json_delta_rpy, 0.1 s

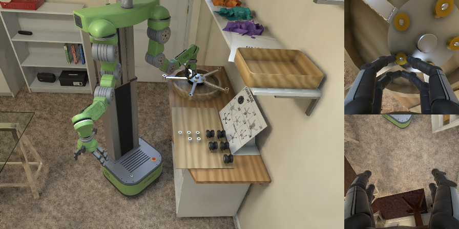R 325 -510 976, 0 0 -100, 86 52 0, 126, tips 18 -74 147, 18 74 147, -18 74 147, -18 -74 147. L 68 607 873, 0 0 -100, 99 16 0, 19, tips 19 16 145, 18 -18 146, -18 -5 141, -18 5 141. Base. Camera 1109 -856 1978, -48 59 -65, 73 68 7

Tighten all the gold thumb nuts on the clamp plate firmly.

{"left": {"position": {"x": -0.9, "y": -0.6, "z": 0.1}, "rotation": {"roll": 0.0, "pitch": 0.1, "yaw": -3.3}, "grip": 0.03}}
